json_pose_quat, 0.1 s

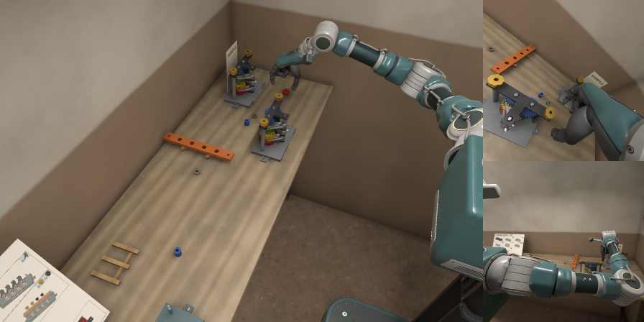R 590 -448 198, 2 0 -100, 100 -2 2, 39, tips 15 10 124, 15 84 125, 6 44 74, -10 41 65, -22 39 58. Base. Camera 316 546 924, 27 -62 -74, -92 -40 0
{"arm": {"position": [0.590, -0.448, 0.198], "rotation": [0.008, 0.712, 0.702, 0.008], "gripper": 0.039, "thumb": [0.015, 0.010, 0.124], "index": [0.015, 0.084, 0.125], "middle": [0.006, 0.044, 0.074], "ring": [-0.010, 0.041, 0.065], "little": [-0.022, 0.039, 0.058]}, "base": [0.000, 0.000, 0.000]}

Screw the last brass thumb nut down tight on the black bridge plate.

{"arm": {"position": [0.571, -0.468, 0.232], "rotation": [0.007, 0.712, 0.702, 0.008], "index": [0.015, 0.085, 0.125], "middle": [0.007, 0.043, 0.074], "ring": [-0.010, 0.041, 0.066], "little": [-0.021, 0.039, 0.060]}}
